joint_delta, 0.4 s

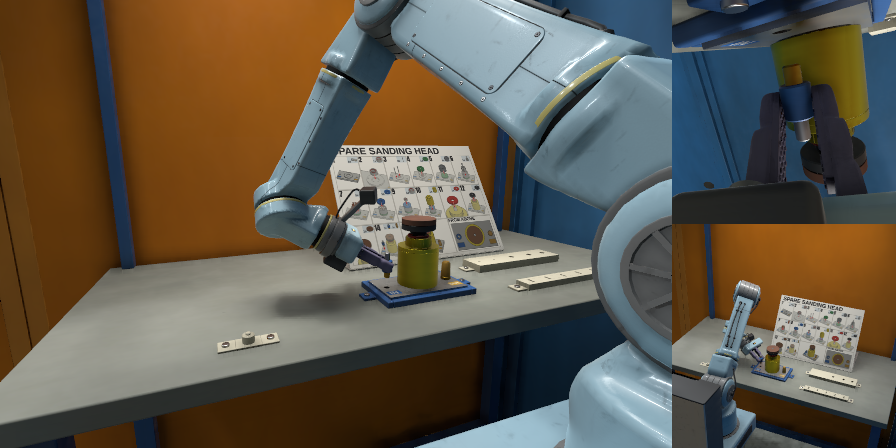R joints -3 48 25 110 -89 109 -44, 465 14 58, -25 -83 -49, 96 -29 1, 16. Torso joints 520. Camera -29 265 229, 93 -31 -18, -32 -95 -1

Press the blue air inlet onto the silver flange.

R499511499498500493510484
